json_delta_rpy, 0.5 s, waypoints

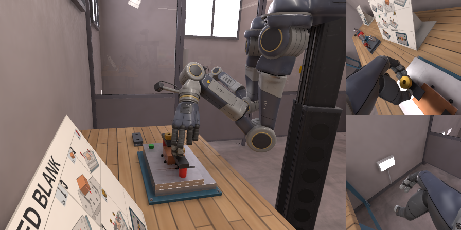R 422 -442 938, 36 50 -79, 82 -58 0, 42, tips 15 18 124, 24 75 125, 6 75 125, -10 40 66, -21 39 59. L 346 305 934, 0 0 -100, 2 -100 0, 38, tips 15 -21 124, 24 -73 125, 7 -73 125, -10 -40 66, -21 -39 60. Base. Camera 252 925 1212, 18 -95 -27, -98 -19 3

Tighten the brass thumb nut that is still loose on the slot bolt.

{"right": {"position": {"x": 0.1, "y": -0.2, "z": -0.1}, "thumb": {"thumb_x": 0.1, "thumb_y": 0.1, "thumb_z": 0.0}, "index": {"index_x": -0.1, "index_y": 0.4, "index_z": -0.1}, "ring": {"ring_x": -0.1, "ring_y": 0.0, "ring_z": -0.4}, "little": {"little_x": -0.6, "little_y": -0.1, "little_z": 0.1}}, "left": {"position": {"x": -0.5, "y": 0.6, "z": -0.3}, "rotation": {"roll": -0.1, "pitch": -0.1, "yaw": -1.8}, "grip": 0.25, "thumb": {"thumb_x": 0.1, "thumb_y": -7.4, "thumb_z": 0.0}, "index": {"index_x": 0.0, "index_y": 6.9, "index_z": 0.0}, "middle": {"middle_x": 0.0, "middle_y": 8.6, "middle_z": 0.0}, "ring": {"ring_x": -0.1, "ring_y": -0.1, "ring_z": -0.1}, "little": {"little_x": 0.3, "little_y": 0.1, "little_z": 0.1}}}
